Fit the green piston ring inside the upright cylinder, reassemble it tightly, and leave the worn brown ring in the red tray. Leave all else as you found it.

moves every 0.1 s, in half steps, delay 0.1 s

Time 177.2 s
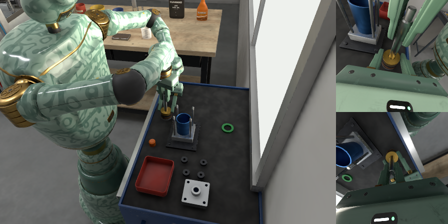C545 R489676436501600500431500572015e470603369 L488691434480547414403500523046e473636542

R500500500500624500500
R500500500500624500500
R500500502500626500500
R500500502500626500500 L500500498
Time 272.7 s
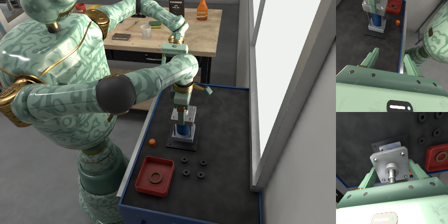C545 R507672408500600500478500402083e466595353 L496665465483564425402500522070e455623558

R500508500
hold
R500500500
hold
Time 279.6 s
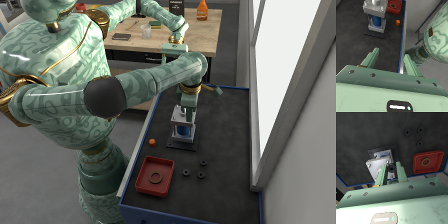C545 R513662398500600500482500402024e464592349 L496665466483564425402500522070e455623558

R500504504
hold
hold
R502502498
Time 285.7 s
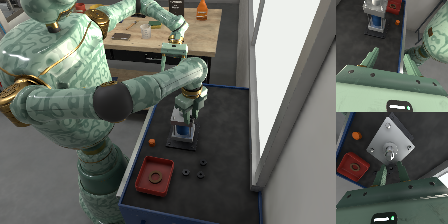C545 R514668399500600500558500582030e465596349 L496665465483564425402500522070e455623558

R500500498500376500500
R500500500500374500500
R500500500500374500500
R498498500502374500500
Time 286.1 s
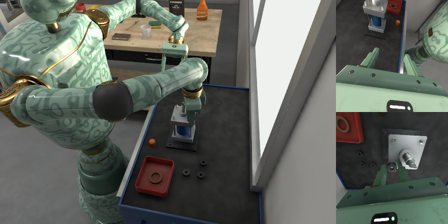C545 R514669399500600500472500596030e465596349 L496665465483564425402500522070e455623558

R498498500502376500500
R498500500502376500500
R500500500500374500500
R500500500500374500500
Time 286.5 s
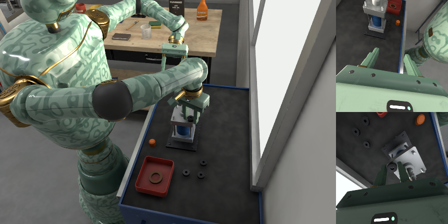C545 R514669399500600500408500538030e465595349 L496665465483564425402500522070e455623558

R500498500502374500500
R498498500502374500500
R498498500500376500500
R500500500500376500500
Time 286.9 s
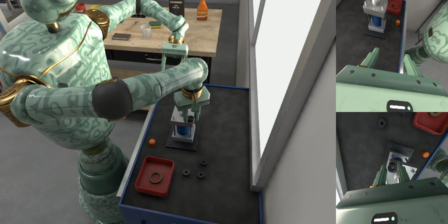C545 R514668399500600500413500451030e465595349 L496665465483564425402500522070e455623558

R500500500500376500500
R500500500502386500484
R498498500500440500500
R498498500500506500500
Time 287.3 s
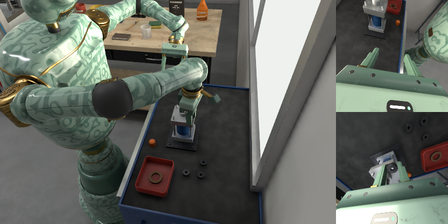C545 R514668399500600500477500403030e465595349 L496665465483564425402500522070e455623558

R498500500500568500500
R500500500500604500500
R498500500500622500500
R500500502500624500500
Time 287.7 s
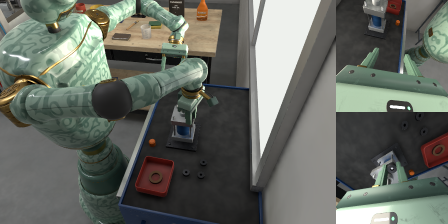C545 R514668399500600500431500427024e465595349 L496665465483564425403500522070e455623558

R500500502500624500500
R500500502498626500500
R500500502498626500500
R502500502500626500500
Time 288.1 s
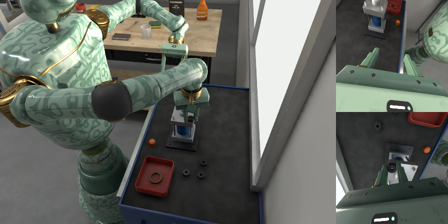C545 R513669399500600500400500508024e465596349 L496665465483564425402500522070e455623558

R502500502500624500500e500498502
R502500502500624500500
R502500502500626500500
R502500502498626500500
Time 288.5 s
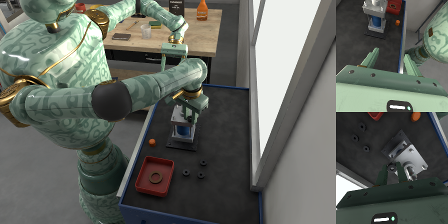C545 R513669399500600500445500583024e465596348 L496665465483564425402500522070e455623558

R504500502498624500500
R504500500500624500500
R504500500498624498500
R504500500498626498500
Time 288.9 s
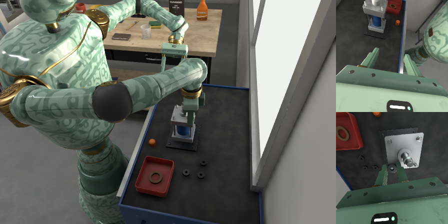C545 R513669399500600500530500595024e465596348 L496665465483564425402500522070e455623558

R502500500498626500500
R502500500498626500500
R502500500498626500500
R502500498498624500500
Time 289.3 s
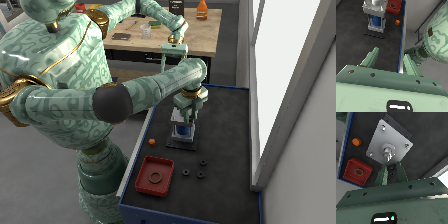C545 R513669399500600500593500535024e465597348 L496665465483564425402500522070e455623558

R502500498500626500500
R500500498500618500500
R500500498500576500500
hold
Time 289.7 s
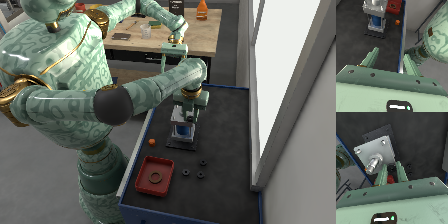C545 R513669399500600500588500453024e465598347 L496665466483564425402500522070e455623558

hold
hold
R500500500500484500510
R500500500500464500505
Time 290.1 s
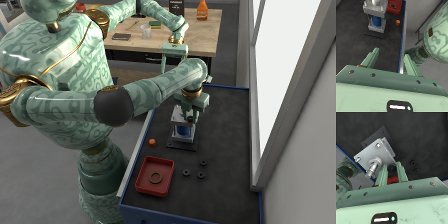C545 R514669399500600500586500450024e465599347 L496665466483564425402500522070e455623558

R500498500500428500500
R498498500500396500500
R498498500500378500500
R498500500500374500500
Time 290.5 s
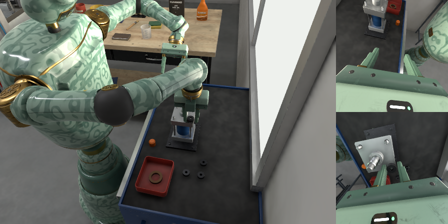C545 R514669399500600500600500505029e465598348 L496665465483564425402500522070e455623558

R500500500500374500500
R500500500500376500500
R500498500502376500500
R498498500502374500500
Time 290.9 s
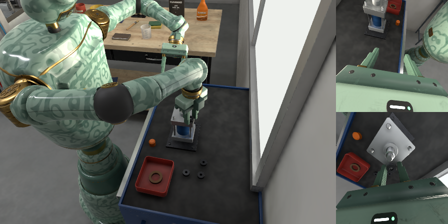C545 R514669399500600500558500581029e465597348 L496665465483564425402500522070e455623558

R498498498500374500500
R500500498500376500500
R500500500502376500500
R500498500502376500500
